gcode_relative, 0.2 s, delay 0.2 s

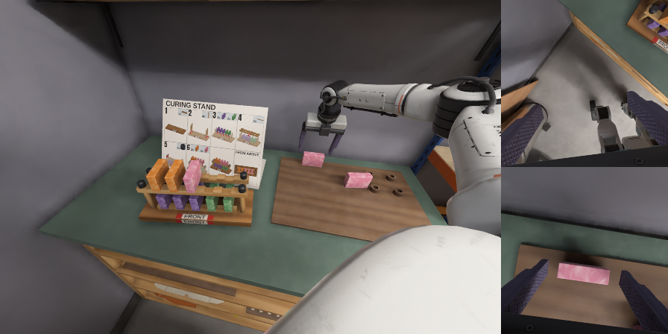R 504 -643 91, 19 -20 -96, -74 -68 0, 108. L 480 216 404, 0 0 -100, 0 -100 0, 128. Base. Head -36 40. Camera 139 -50 534, 62 -45 -64, -59 -81 0

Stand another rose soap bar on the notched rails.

T1 G91 G1 X0.0 Y-0.4 Z-14.4
